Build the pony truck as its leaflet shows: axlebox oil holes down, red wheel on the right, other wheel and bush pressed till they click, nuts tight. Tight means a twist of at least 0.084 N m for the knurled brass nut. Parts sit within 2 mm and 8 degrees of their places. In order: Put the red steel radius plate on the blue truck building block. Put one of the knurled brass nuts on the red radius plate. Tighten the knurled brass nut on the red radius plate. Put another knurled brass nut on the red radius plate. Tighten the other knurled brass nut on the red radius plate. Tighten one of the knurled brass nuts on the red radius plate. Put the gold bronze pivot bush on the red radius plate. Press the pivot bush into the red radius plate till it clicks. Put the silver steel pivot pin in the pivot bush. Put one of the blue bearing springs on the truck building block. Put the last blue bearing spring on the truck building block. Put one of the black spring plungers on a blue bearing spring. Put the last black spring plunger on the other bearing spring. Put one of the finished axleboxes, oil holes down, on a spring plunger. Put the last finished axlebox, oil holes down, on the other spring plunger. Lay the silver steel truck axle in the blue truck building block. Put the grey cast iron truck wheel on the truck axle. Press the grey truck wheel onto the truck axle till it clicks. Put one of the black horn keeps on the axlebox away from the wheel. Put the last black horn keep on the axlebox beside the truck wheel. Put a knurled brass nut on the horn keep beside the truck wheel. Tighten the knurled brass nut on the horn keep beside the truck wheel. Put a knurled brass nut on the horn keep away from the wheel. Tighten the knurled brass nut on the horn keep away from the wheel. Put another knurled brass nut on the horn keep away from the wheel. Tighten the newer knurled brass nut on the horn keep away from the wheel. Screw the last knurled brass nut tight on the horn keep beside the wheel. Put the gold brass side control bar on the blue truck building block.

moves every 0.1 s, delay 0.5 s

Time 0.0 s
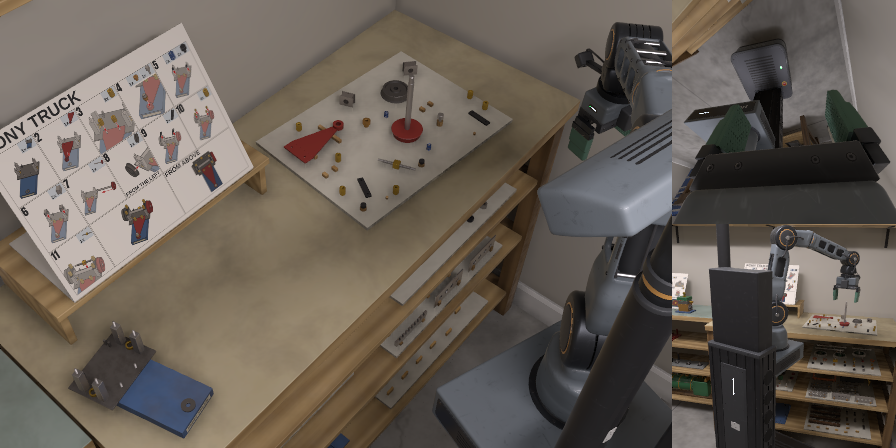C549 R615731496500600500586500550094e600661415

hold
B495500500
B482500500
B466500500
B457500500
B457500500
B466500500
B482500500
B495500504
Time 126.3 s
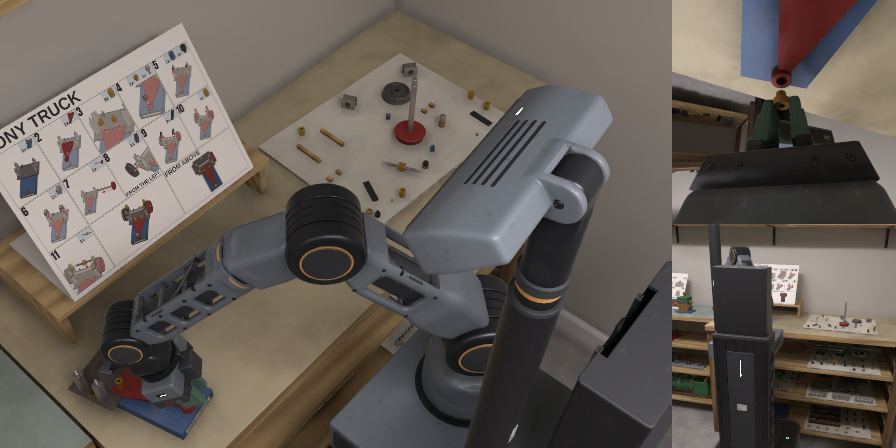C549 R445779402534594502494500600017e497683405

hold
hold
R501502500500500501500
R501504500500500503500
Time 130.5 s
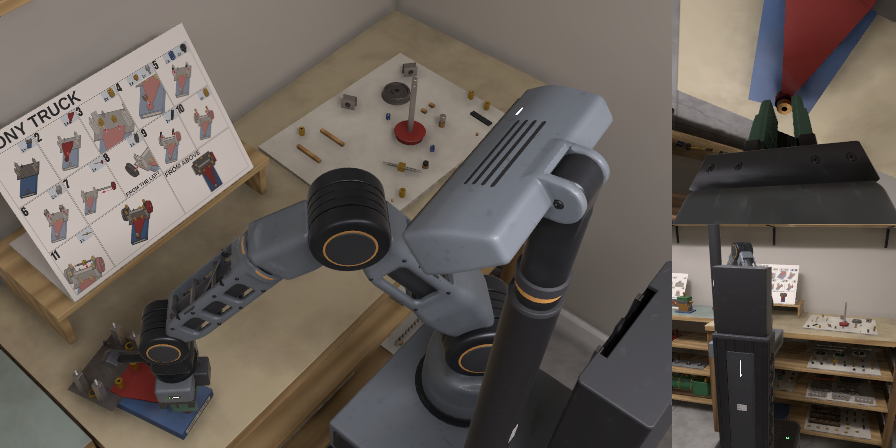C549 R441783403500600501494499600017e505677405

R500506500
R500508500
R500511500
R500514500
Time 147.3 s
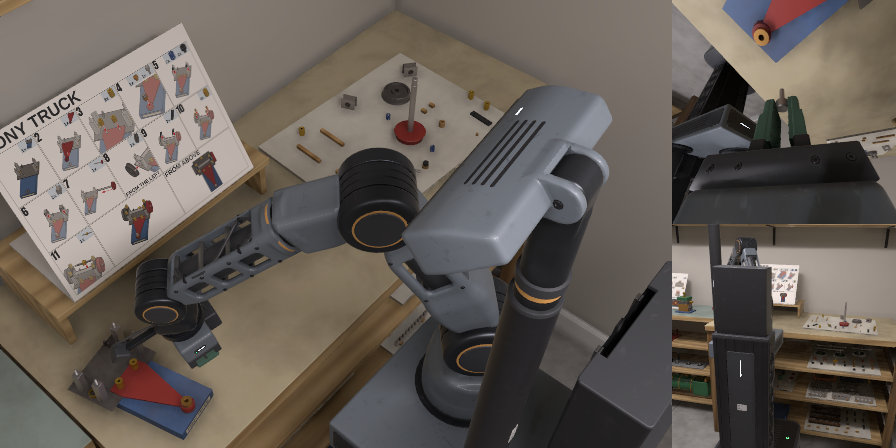C549 R448766411516598512444499583013e514671407

hold
hold
hold
hold
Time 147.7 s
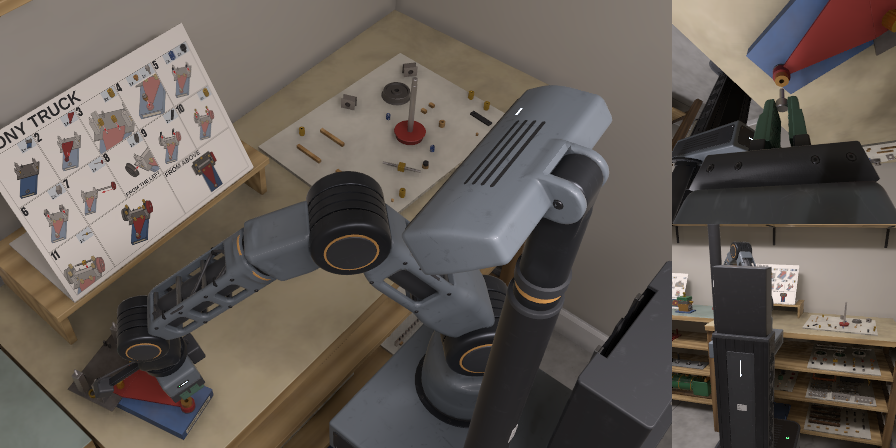C549 R443775404516598511445500583013e505677404

R500501500501500500500
R500503500
R500505500
R500505500
R500505500
R500504500
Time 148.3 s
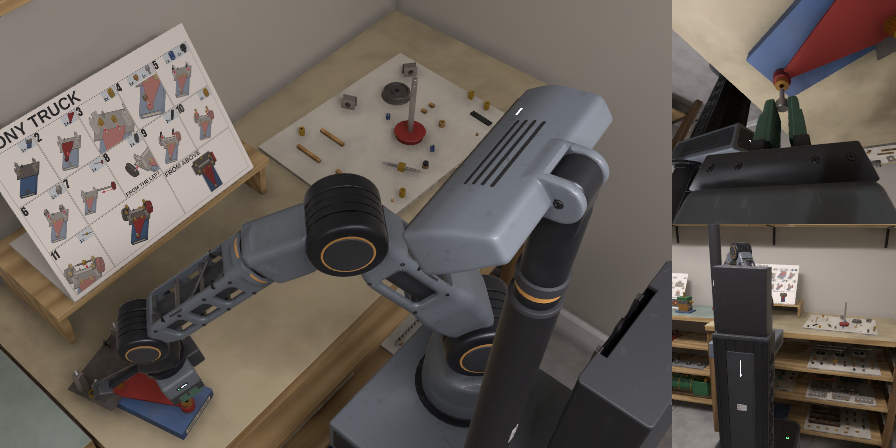C549 R443776404516598511445500583013e504677404

R500504499
R500504499
hold
R500504500
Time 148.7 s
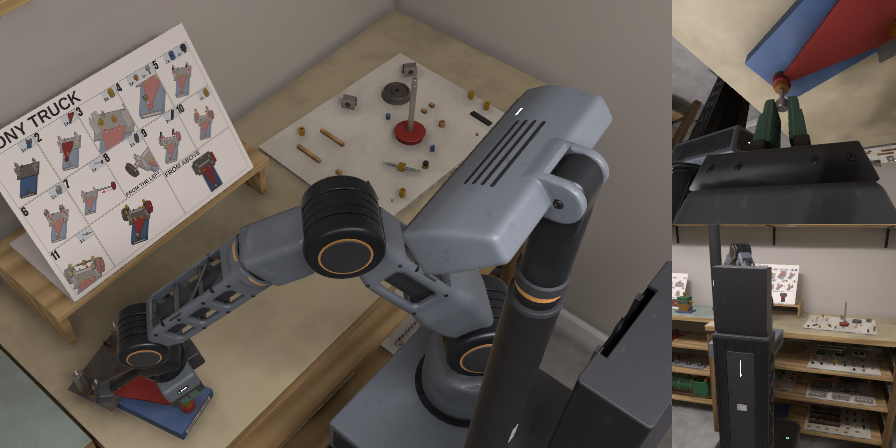C549 R443777404516598512445499583013e503678403

hold
hold
R500501500
R500504500
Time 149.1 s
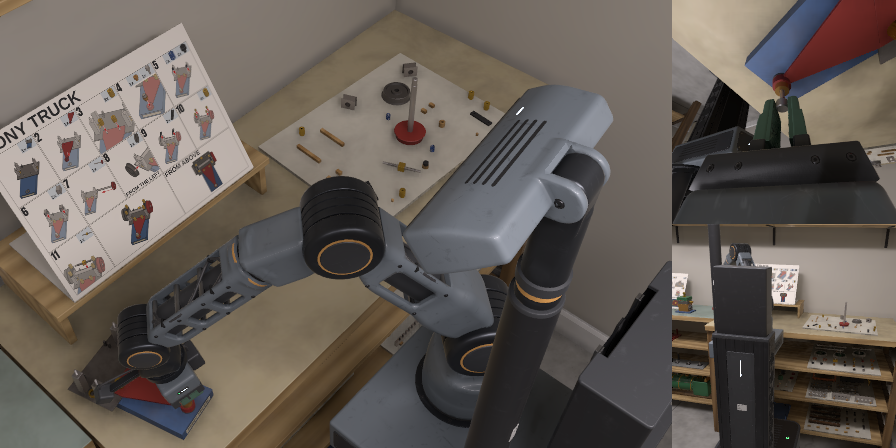C549 R443778404516598512445499583013e502678403

R500507500
R500508500
R500509500
R500507500
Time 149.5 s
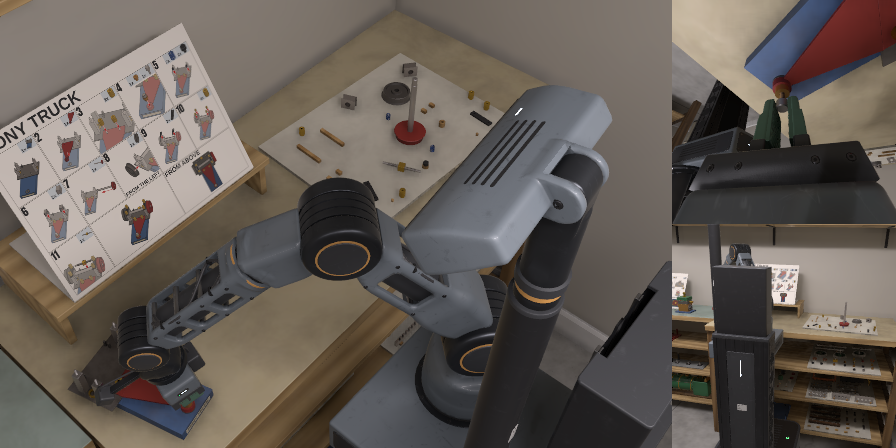C549 R443779404516598512445499583013e502679403

hold
hold
hold
R500500499500500500513
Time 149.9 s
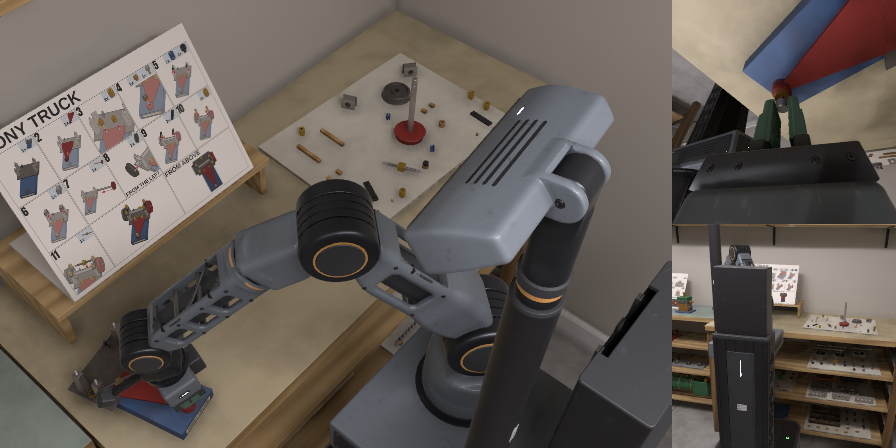C549 R443781404516598512445499583014e501680403

hold
hold
hold
hold
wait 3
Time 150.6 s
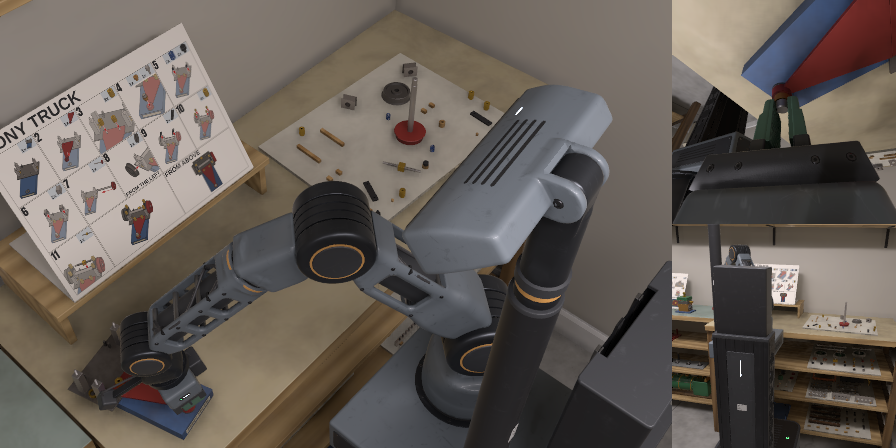C549 R443783404516598512445499583013e500680403

R500495501
R501491502
R504485509500501500500
R509482518501503500500
R516482533503508501500
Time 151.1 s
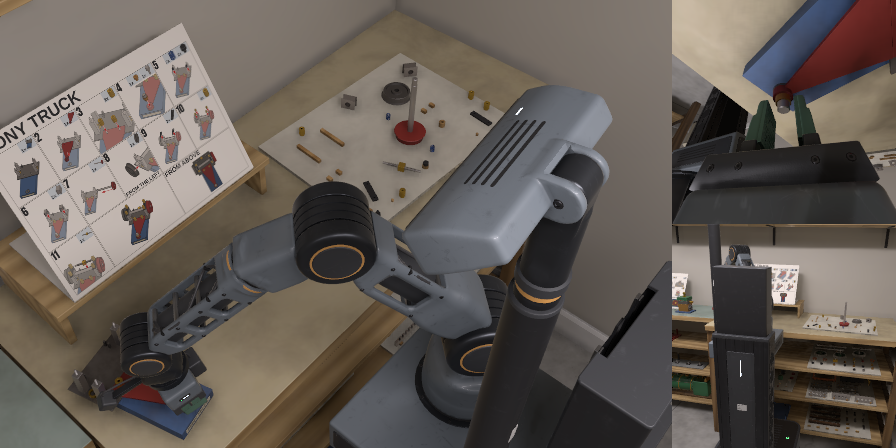C549 R443783404516598512445499583026e500680403

R523485545504514501500
R528488554506520502500
R530489558508524503500
R530490560510526503500
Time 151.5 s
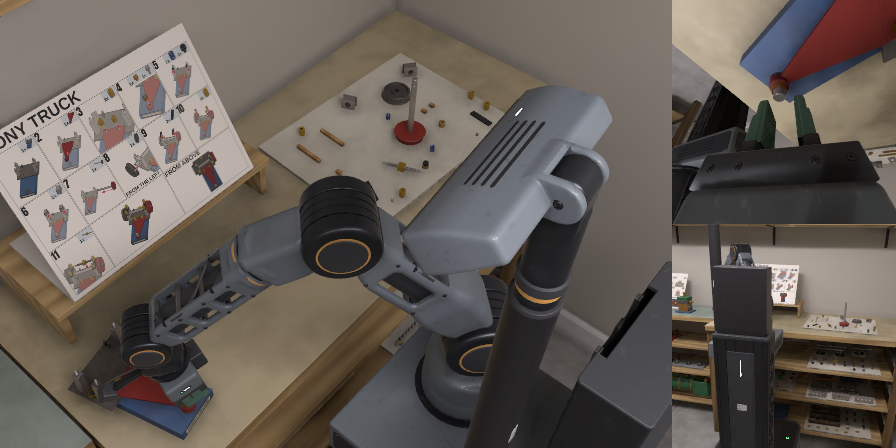C549 R444778406516598512445499584026e502679404

R530491560510527504500
R531492561510527504500
R531492561510527505500
R531492561510527505500
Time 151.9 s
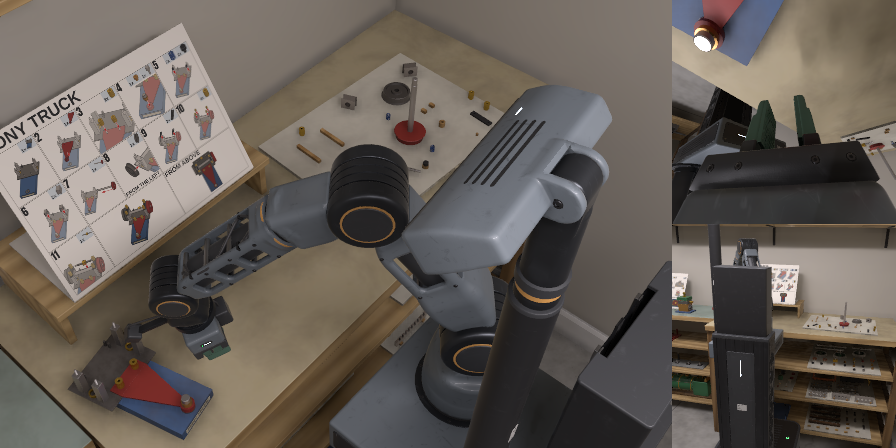C549 R454772425517597515466492594026e511672411

R531492561510526505500
R531492561510526506500
R530493560510526506500
R530493561510527507500
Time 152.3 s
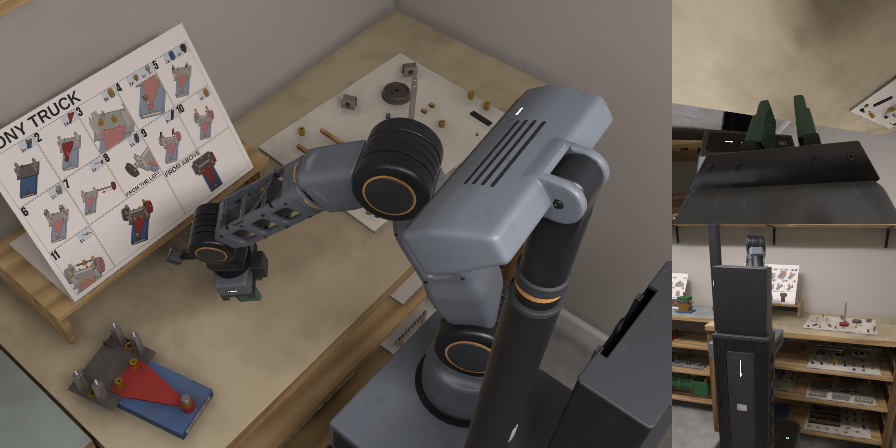C549 R465769447518596520500480598026e520668418

R530493561511527507500
R531494561511526507500
R530494561511525508500
R530494562511525508500
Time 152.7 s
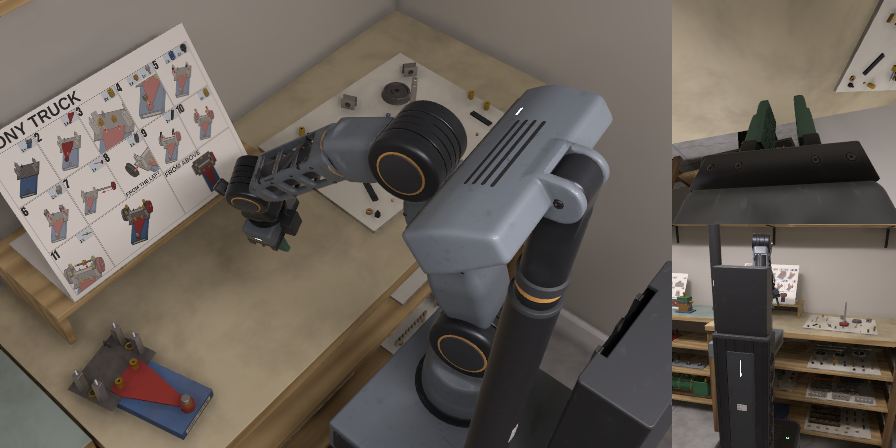C549 R480765476519595526542468585026e526666424

R530494562511526509500
R530495562510526509500
R530495561511525509500
R530495561511525510500
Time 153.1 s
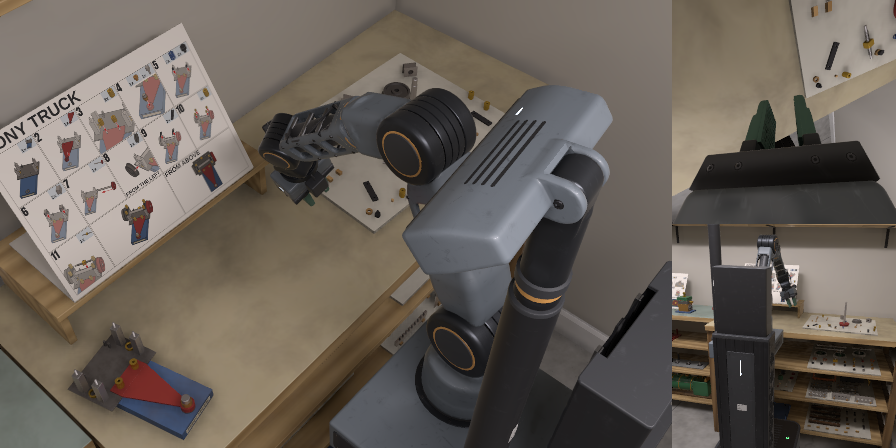C549 R493762501521592532574464557026e529668432

R530496561511525511500
R530497562511524511500
R529497562511524510500
R528498561511523510500
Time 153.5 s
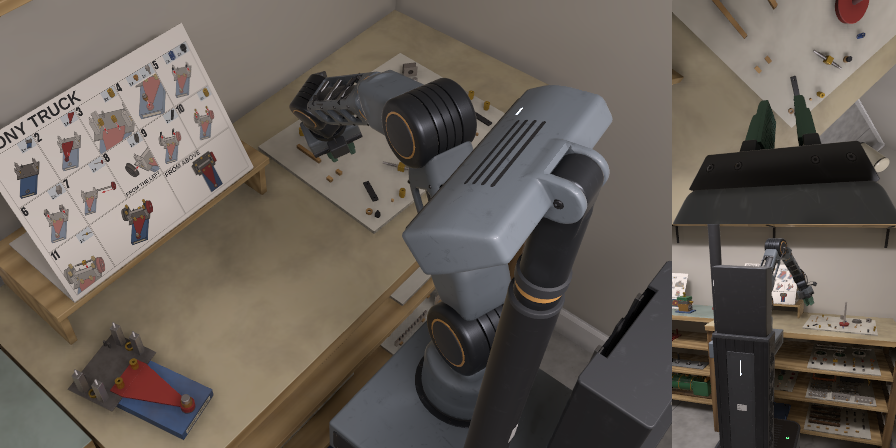C549 R506760526522590537593469521026e531671443

R528499560510520510500
R526501556508515508500
R522503550505509505500
R516507540503504502500
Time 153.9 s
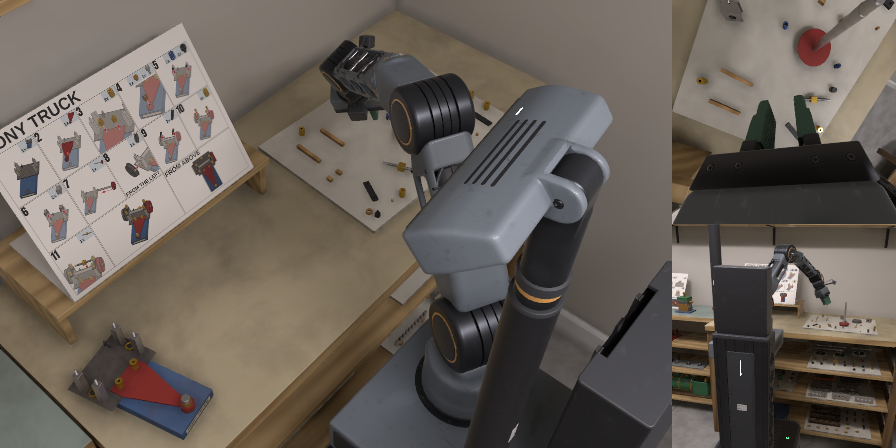C549 R519758551523588542597483483026e534679455

R512511530
R506517519
R503520511
R501518505
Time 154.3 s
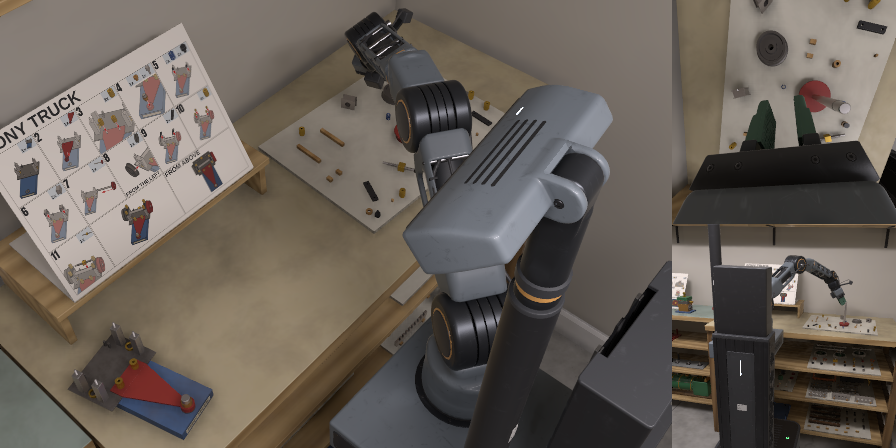C549 R530758575524585546590498457026e537693470

R500512501
R500506500
R499502500
hold
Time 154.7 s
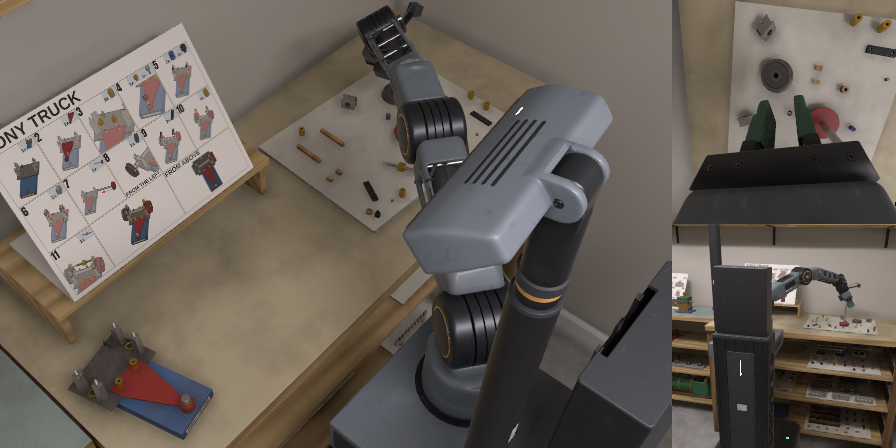C549 R535764586524585547589500455026e538708479

hold
hold
R500494500
R500488499
